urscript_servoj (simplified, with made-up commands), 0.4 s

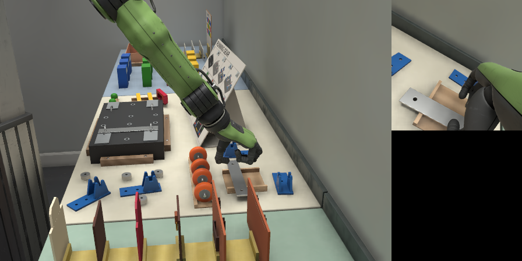R joints -45 54 64 -4 102, 146 -618 54, 8 12 -99, 58 -82 -5, 24, tips 17 20 107, 17 73 108, 6 44 74, -10 40 66. Torso joints 886. Base. Camera -732 -1032 566, 79 48 -39, 51 -86 -3
servoj([-0.7815, 0.9348, 1.1191, -0.0662, 1.7733])
rq_move(192)
set_thumb([0.017, 0.020, 0.107])
set_index([0.017, 0.073, 0.108])
set_middle([0.006, 0.044, 0.074])
set_ring([-0.010, 0.040, 0.066])
set_torso([0.886])
set_base([0.000, 0.000, 0.0000])

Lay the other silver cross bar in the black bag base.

servoj([-0.7113, 0.8809, 1.0472, -0.0390, 1.7066])
set_thumb([0.017, 0.021, 0.107])
set_index([0.018, 0.074, 0.109])
set_ring([-0.010, 0.041, 0.066])
set_base([0.000, 0.000, -0.0002])
